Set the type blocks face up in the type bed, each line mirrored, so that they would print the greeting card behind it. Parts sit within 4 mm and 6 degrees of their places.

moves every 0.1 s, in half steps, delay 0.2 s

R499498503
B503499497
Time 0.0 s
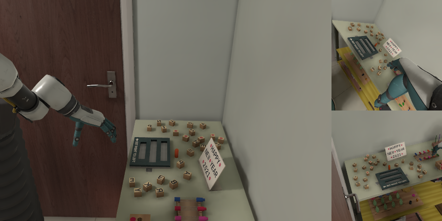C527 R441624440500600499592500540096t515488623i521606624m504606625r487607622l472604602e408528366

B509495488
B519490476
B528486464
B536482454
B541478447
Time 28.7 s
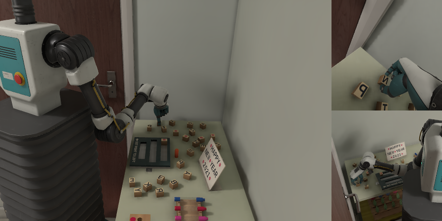C527 R493679571509600500495500600013t515526625i515566626m506543574r490540566l478539560e445641484

Rt501512496i502488496m500500497r500500497l501500497
R498496501t501515496i502485496
R498490501i502486495m500500497r500500497
R497478499t501515496i502485495m500500497r500500497l501501497
R497462493500504500500m500500497
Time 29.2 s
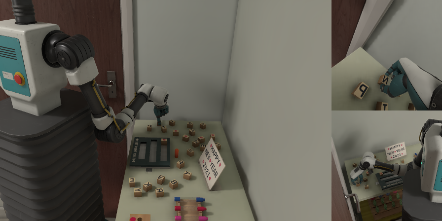C527 R493679571509600500495500600012t515527624i515564626m506543571r490540563l479539557e445641484

R497448480500512500500m500500497r500500497
R495444453500526500500m500500497r500500497l500500498
R493450424500542500500
R491466401500554500500m500500497r500501498l500500498
R489480389500562500500
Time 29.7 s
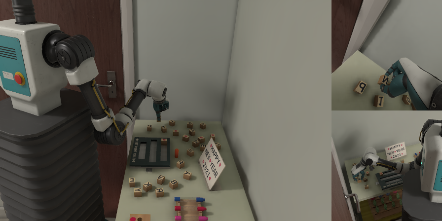C527 R492669563509600499511500599012t515527624i515564625m507544567r490540559l479540553e445641476

R489492385500564500500
R490498386500564500500m500501498r499501499l500501499
R492500386498566501500
R492500386498566501500
R492500386498566501500r500501499l500501499
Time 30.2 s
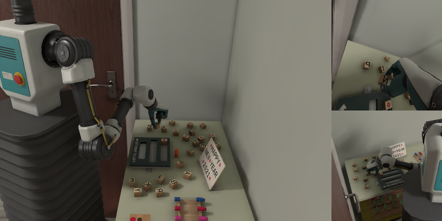C527 R490667536507600495559499580012t515527624i515564625m507544563r490542557l479541552e436640451

R491500384498566501500
R492500386498566501500
R490500388498564501500
R493500394498560501500
R493500402497556499500
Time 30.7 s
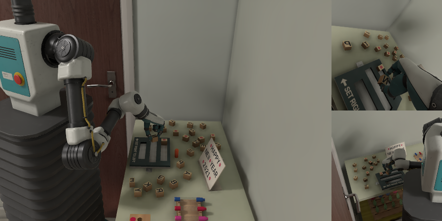C527 R488667508503600493592500538012t515527624i515564625m507545563r490542556l478542551e432631429

R495504419497546499500
R494510438498538501500
R496514461498524501500
R497516480498514501500
R498510494
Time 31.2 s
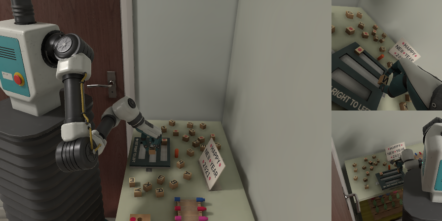C527 R487668489500600492600500503012t515527624i515564625m507545563r490542556l478542551e434620417

hold
hold
R499498503
hold
R500498504
R502498506500502500500
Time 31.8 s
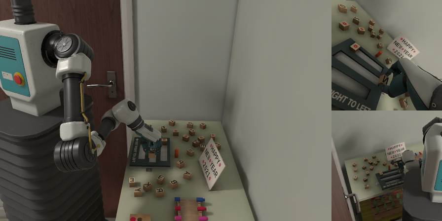C527 R487670488500600491600500501012t515527624i515564625m507545563r490542556l478542551e434620416

R503500507
R502502506
R500506504
R499508503
R499510503
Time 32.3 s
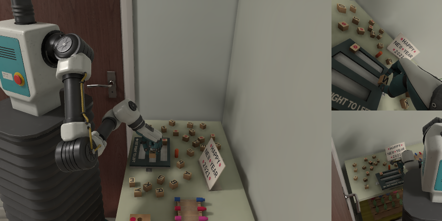C527 R488670489500600491600500500012t515527624i515564625m507545563r490542556l478542551e434621417

R499510503
R499510503
R497510503
R497510503
R499508503
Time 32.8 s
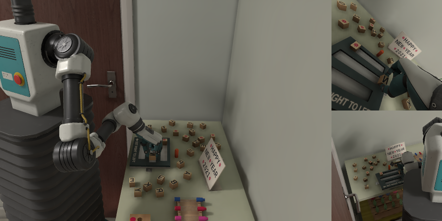C527 R488673489500600491600500500012t515527624i515564625m507545563r490542556l478542551e432622418

R499506503
R499506503
R499508503
R499510503
R498508501
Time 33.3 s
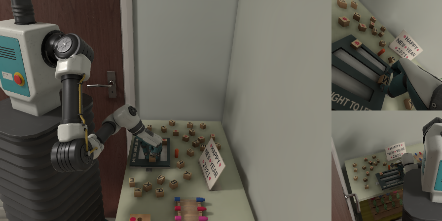C527 R487676489500600491600500500012t515527624i515564625m507545563r490542556l478542551e430623419

R498506501
hold
R499500503
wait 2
Rt500508498i501492498
Rt500501500i500499500
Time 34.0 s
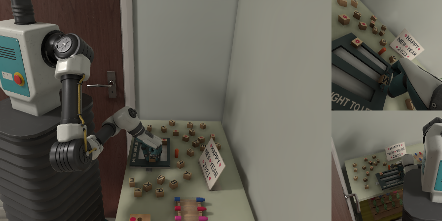C527 R487677488500600491600500500014t515526624i515565625m507545563r490542556l478542551e429623419

Rt500498500i500502500
Rt500496500i500504500
Rt500494500i500507500m500500502r500499502l500499501
Ri500507500m500499506r500499504l500499503
R499500503t501495500i500507500m500500506l501498506
Rt501496500i500505500m500500506r500499506
R499496503i500504500m500500506r500499505l500499502
R499490503t500499500i500501500r500499505l500500504
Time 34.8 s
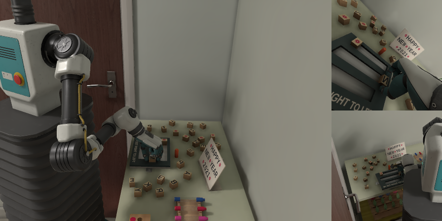C527 R487677488500600491600500500022t515521624i515572625m507544569r490541560l478540555e429623419

R500476504497502499500t500506500i500496500l500500503
R503460509500504500500t500512499i501490499m500500498r500500499l501500501
R515454524502508499500t500501500i500498500m500500501r500500501l501500501
R537462548504516500500
R556478569506524500500l500500501
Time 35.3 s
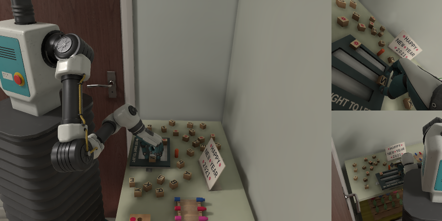C527 R488673489500600491600500498015t515526624i516569625m507544573r490540565l479539559e434623419

R565488583508530499500t500498500
R567496588508532499500
R567496588507532497500
R567498588507532497500
R569498587509532497500
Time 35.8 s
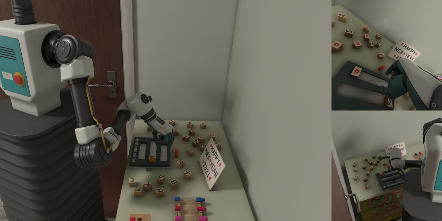C527 R502669506499600498597500477021t515522624i515572625m507544575r490540566l479539560e443637445

R566498586509530497500
R562496581509530495500
R558498575507526495500
R546500562505522496500
R534504545505516496500
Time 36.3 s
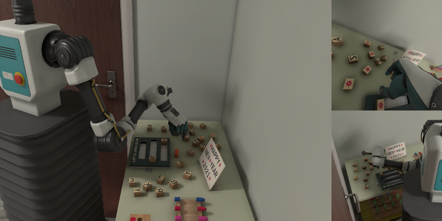C527 R518669527502600505588500452021t515522624i515572625m507544575r490540566l479539560e451640475

R519506529503510497500
R509508514501506497500
hold
hold
hold
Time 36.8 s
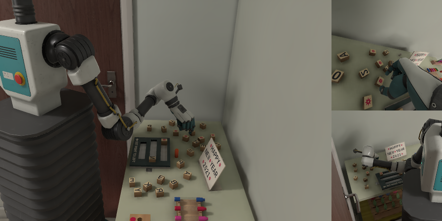C527 R525671535505600506582500443021t515522624i515572625m507544575r490540566l479539560e453638484

R499502498
R500510500
R502520499
R500524500
R500526500
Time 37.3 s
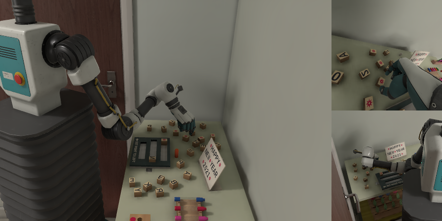C527 R526673535505600506582500443021t515522624i515572625m507544575r490540566l479539560e452638484

R497526499
R498520501
R497514499
R498504501
hold
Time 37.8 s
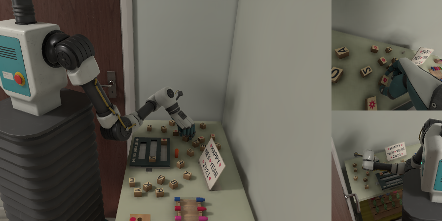C527 R526679535505600506582500443021t515522624i515572625m507544575r490540566l479539560e451639484

hold
Rt500505500i500496500
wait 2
Rt500503500i500496500
Rt500503500i500496500
Rt500503500i500496500
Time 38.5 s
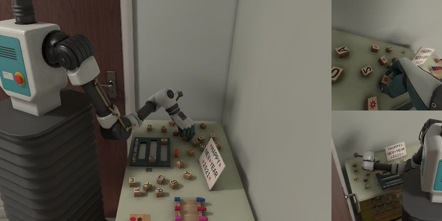C527 R526679535505600507582500443013t515527624i515567625m507544575r490540566l479539560e451639484

Rm499500499
Rt500508498i501492498m500500497r500500498l500500498
Rt501513496i502487496r500500497l501500497
Rt501513496m500500497
R498496501t501515496i502486496m500500497r500500497l501501497
R498488501m500500497r500500497
R496478500m500500497l500500498
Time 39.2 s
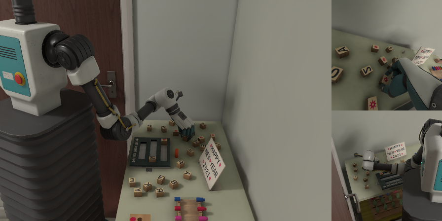C527 R526680535505600507582500443012t515528624i516565625m506544571r490540563l479539556e451639484

R492458495502498499500m500500497r500500497l500500498
R482446485502494499500
R458442467500486500500m500500497r500501497l500501498
R433452446498478501500
R415468431500472500500t502514496m500500497r500501498l500501498
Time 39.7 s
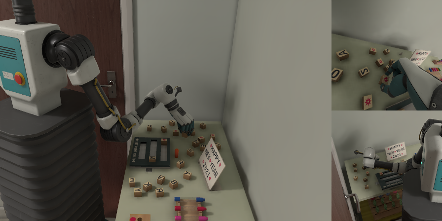C527 R523671533505600508584500446011t515528624i515565625m507544566r490540559l479540553e451639479

R408482425500470500500
R406492424500468500500
R404496425500468500500m500501499r499501499l500501499
R404498427501468502500
R404498427501468502500
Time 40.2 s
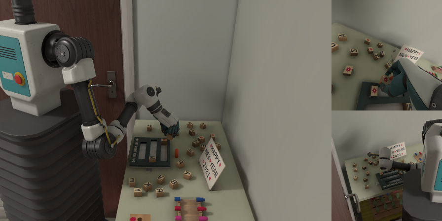C527 R501667515503600508595499469012t515528624i515565625m507544563r490541557l478541551e437640451

R407498428500468500500r500502499
R413500432500472500500
R423504443498476501500
R439508457498480501500
R460512474500486500500
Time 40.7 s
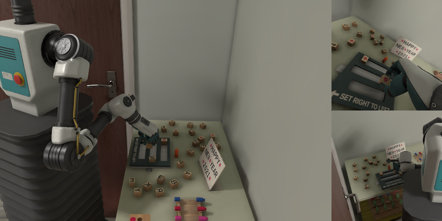C527 R480667498501600509600500493012t515528624i515565625m507545563r490543556l478542551e415628425

R478514487500492500500
R492510496
hold
hold
hold
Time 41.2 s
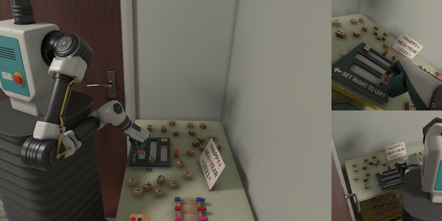C527 R475670494500600509600500500012t515528624i515565625m507545563r490543556l478542551e408623420

hold
hold
R500500504
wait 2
R500498504
hold
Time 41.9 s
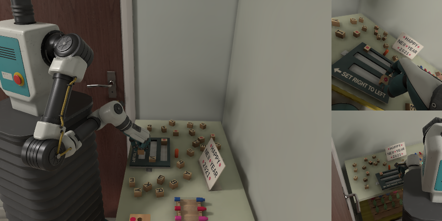C527 R475670494500600509600500500012t515528624i515565625m507545563r490543556l478542551e408623421

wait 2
R500498504
R500500506
R500504506
R500508504499502498500
R500510504
R499512503
R499510503
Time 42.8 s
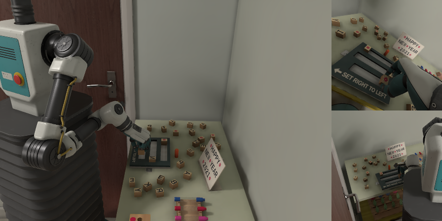C527 R475671494500600509600500499012t515528624i515565625m507545563r490543556l478542551e407624422

R499510503
R499508503
R499508503
R499508503
R499508503
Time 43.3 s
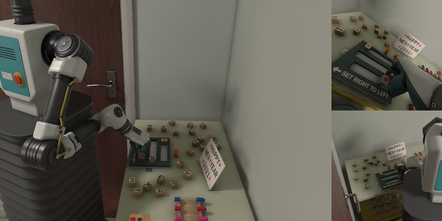C527 R475674494501600508600499499012t515528624i515565625m507545563r490543556l478542551e407624423

R499506503
R499506503
R498508501
R498508501
R498506501
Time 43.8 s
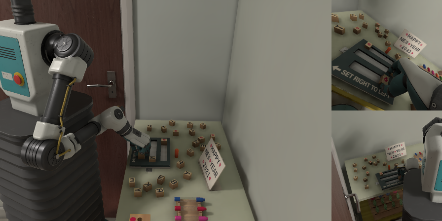C527 R475677494501600508600499499012t515528624i515565625m507545563r490543556l478542551e407624423

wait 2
Rt500510497i501489497
Rt500503499i500496499
Rt500499500i500501500
Rt500497500i500503500
Rt500495500i500505500
hold
